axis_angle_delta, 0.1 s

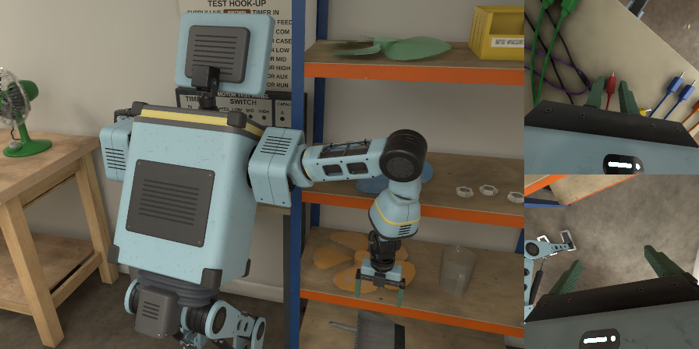R 103 -545 713, 0 -1 -100, 0 -100 1, 110. L 416 192 842, -30 -14 -95, -45 89 1, 27. Base. Camera -915 -597 1611, 83 34 -44, 37 -93 -3

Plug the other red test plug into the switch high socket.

right position: 0.0 0.0 0.0
left position: 0.0 0.0 0.0; gripper: 0.0
base: 0.0 0.0 0.0
